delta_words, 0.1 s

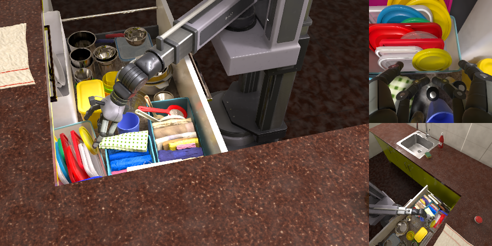R -280 1132 960, -54 82 -20, -35 -1 94, 111, tips 19 -63 147, 18 65 146, -18 10 144, -18 -9 143. Camera 1726, 1 75 66, 100 -1 0

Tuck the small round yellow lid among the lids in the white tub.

R right 18 up 48 away 7 tipnear 6 tipleft 15 open 2t500499500i500501500m500501500r500500500
